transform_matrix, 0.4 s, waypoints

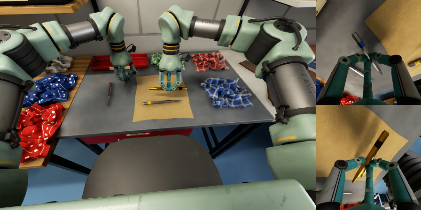R 487 -88 845, -22 1 -98, -97 9 22, 8, tips 0 -17 146, 6 7 143, -6 7 143. L 588 114 828, 0 0 -100, -12 -99 0, 6, tips 0 15 145, 6 -7 142, -6 -7 142. Base. Head -5 51. Camera 102 -6 1212, 62 -5 -78, -8 -100 0
right matrix: -0.085 -0.972 -0.220 0.487 -0.996 0.086 0.005 -0.088 0.014 0.219 -0.976 0.845; gripper: 0.008; thumb: 0.000 -0.017 0.146; index: 0.006 0.007 0.143; middle: -0.006 0.007 0.143
left matrix: 0.993 -0.119 -0.003 0.588 -0.119 -0.993 0.000 0.114 -0.003 0.000 -1.000 0.828; gripper: 0.006; thumb: 0.000 0.015 0.145; index: 0.006 -0.007 0.142; middle: -0.006 -0.007 0.142
base: 0.000 0.000 0.000
head: -0.082 0.897

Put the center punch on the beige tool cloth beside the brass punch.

right matrix: -0.003 -0.939 -0.344 0.462 -1.000 0.003 -0.001 -0.056 0.002 0.344 -0.939 0.817; gripper: 0.000; thumb: 0.000 -0.003 0.139; index: -0.003 -0.002 0.136; middle: 0.003 -0.002 0.136
left matrix: 0.993 -0.119 -0.003 0.588 -0.119 -0.993 0.000 0.114 -0.003 0.000 -1.000 0.829; gripper: 0.000; thumb: 0.000 0.005 0.140; index: 0.000 0.000 0.137; middle: 0.000 0.000 0.137
